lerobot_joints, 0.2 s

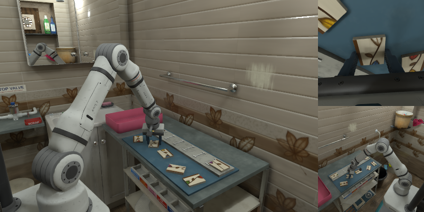R joints -15 35 107 24 21 133, 621 181 27, 26 22 -94, -64 77 0, 55. Torso joints 481. Camera -126 -623 560, 67 69 -28, 71 -70 -1
{"j1.pos": -14.6, "j2.pos": 35.3, "j3.pos": 106.9, "j4.pos": 24.4, "j5.pos": 21.3, "j6.pos": 133.2, "grip.pos": 50, "t1.pos": 481.0}

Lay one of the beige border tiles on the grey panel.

{"j1.pos": -14.1, "j2.pos": 32.6, "j3.pos": 106.4, "j4.pos": 21.9, "j5.pos": 24.4, "j6.pos": 134.4, "grip.pos": 41, "t1.pos": 481.1}
